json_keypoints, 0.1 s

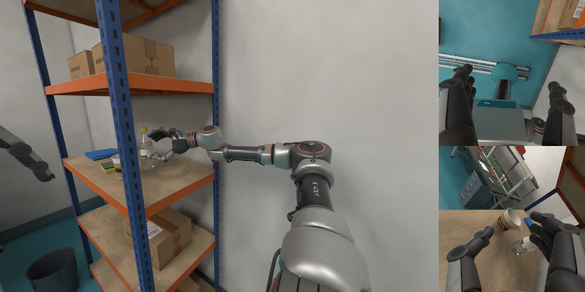R 656 -502 1119, 89 41 -19, 38 -47 80, 63, tips 0 -41 145, 23 39 146, 0 39 146, -23 39 146. L 478 -76 1180, 0 0 -100, 0 -100 0, 126, tips 0 76 145, 23 -74 147, 0 -74 147, -23 -74 147. Base. Camera 98 -80 1293, 50 -83 -25, -85 -52 0
{"right": {"points": [548.9, -551.7, 1142.1, 639.9, -483.1, 1086.0, 671.9, -521.8, 1152.3], "thumb": [0.0, -41.5, 144.8], "index": [23.0, 39.5, 146.3], "middle": [0.0, 39.5, 146.3], "ring": [-23.0, 39.5, 146.3]}, "left": {"points": [478.1, -75.8, 1300.1, 478.2, -148.8, 1180.1, 478.1, -2.7, 1180.1], "thumb": [0.0, 75.7, 144.9], "index": [23.0, -74.0, 146.6], "middle": [0.0, -74.0, 146.6], "ring": [-23.0, -74.0, 146.6]}, "base": [0.0, 0.0, 0.000]}

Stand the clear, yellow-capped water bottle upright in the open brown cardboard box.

{"right": {"points": [566.5, -547.3, 1131.3, 665.6, -482.0, 1085.9, 691.6, -532.3, 1147.7], "thumb": [0.0, -42.0, 144.6], "index": [23.0, 39.7, 146.1], "middle": [0.0, 39.7, 146.1], "ring": [-23.0, 39.7, 146.1]}, "left": {"points": [478.2, -75.6, 1300.0, 478.2, -148.7, 1180.1, 478.1, -2.6, 1180.0]}}
